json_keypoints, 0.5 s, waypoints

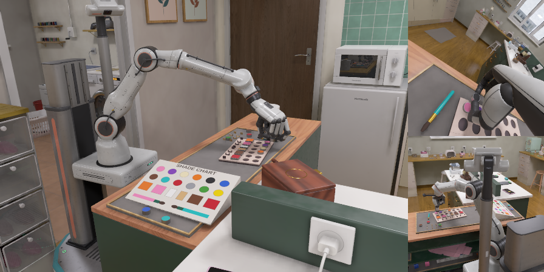R 763 215 34, 0 1 -100, 99 -14 0, 8, tips 24 45 154, 25 87 156, 9 63 90, -14 58 81, -31 59 73. Base. Camera 1099 -1121 535, -42 85 -33, 90 43 -4
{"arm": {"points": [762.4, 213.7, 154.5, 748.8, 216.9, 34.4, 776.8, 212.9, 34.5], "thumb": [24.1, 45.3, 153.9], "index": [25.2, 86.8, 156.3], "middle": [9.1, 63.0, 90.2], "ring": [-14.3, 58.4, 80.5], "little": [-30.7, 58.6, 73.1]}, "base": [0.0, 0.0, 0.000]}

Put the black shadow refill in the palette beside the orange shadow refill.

{"arm": {"points": [749.5, 106.2, 154.8, 739.1, 107.8, 34.8, 758.9, 105.2, 34.8], "thumb": [24.7, 51.5, 151.5], "index": [26.2, 80.4, 153.7], "middle": [9.1, 64.0, 88.6], "ring": [-15.0, 61.5, 79.0], "little": [-30.3, 58.9, 72.4]}}
